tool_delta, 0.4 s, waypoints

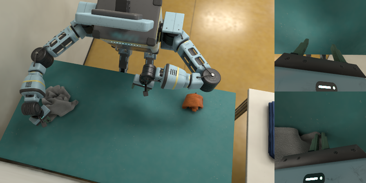R -604 1271 406, 2 100 0, -64 1 -77, 10. L -34 1169 562, -24 97 5, -95 -25 20, 75. Base. Camera 2106, -4 91 42, 100 4 0

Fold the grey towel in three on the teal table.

R499493503500500500495 L501500500 B500500500
